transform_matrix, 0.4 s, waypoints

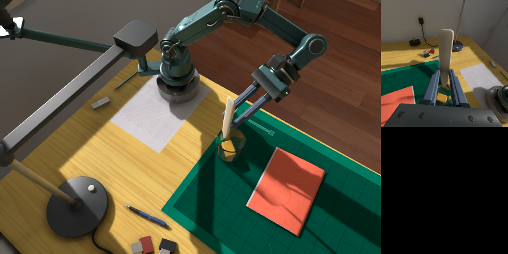R 286 103 225, 33 -77 -54, -92 -39 0, 23. Camera 611 -32 791, -49 5 -87, 15 99 -2
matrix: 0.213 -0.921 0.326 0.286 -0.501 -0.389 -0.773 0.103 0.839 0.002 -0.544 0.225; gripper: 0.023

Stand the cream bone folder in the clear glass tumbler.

matrix: 0.152 -0.930 0.334 0.286 -0.521 -0.363 -0.772 0.102 0.840 -0.057 -0.540 0.192; gripper: 0.017
